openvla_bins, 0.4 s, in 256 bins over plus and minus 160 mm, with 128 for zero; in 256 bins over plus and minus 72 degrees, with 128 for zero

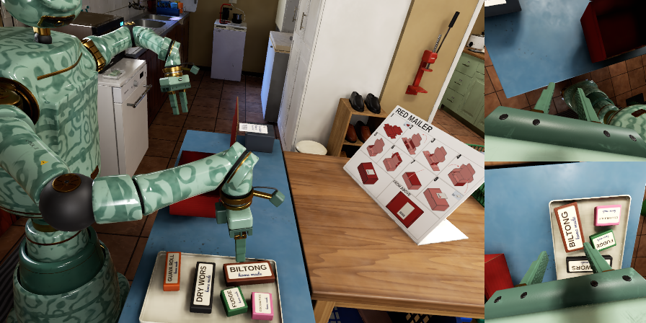R -11 186 757, 1 86 52, 17 51 -84, 68. L -225 -186 1215, 14 95 26, -48 30 -82, 40. Base. Camera 628, 12 -86 -50

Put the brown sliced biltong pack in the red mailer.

142 155 128 128 126 127 158 128 128 128 128 128 128 93 128 128 128
